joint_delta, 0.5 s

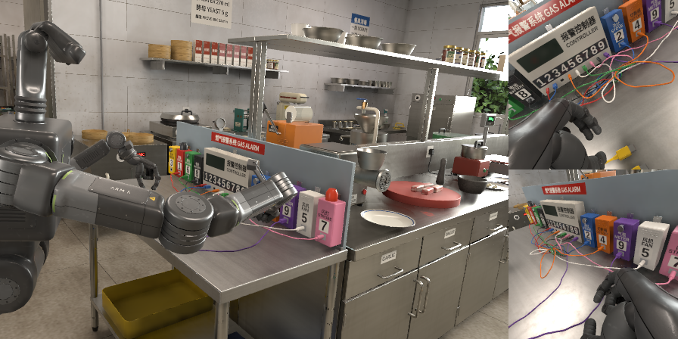R joints 79 19 -69 56 115 -64 -6, 576 18 134, -48 47 -74, 71 71 0, 14, tips 17 27 106, 17 67 108, 6 43 74, -10 40 66, -22 39 59. L joints -20 46 54 120 66 -84 12, 327 506 102, 8 -19 -98, -96 -27 -3, 24, tips 15 -27 124, 24 -66 125, 6 -66 125, -10 -40 66, -21 -39 59. Torso joints 249. Base. Camera 219 -1045 526, 32 92 -21, 95 -32 6

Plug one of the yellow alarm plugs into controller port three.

R500500500500500500500499t500500500i500500500m500500500r500500499l500500500 L493450442500449558482499t500500500i500500500m500499500r500500500l500500500 B500500500
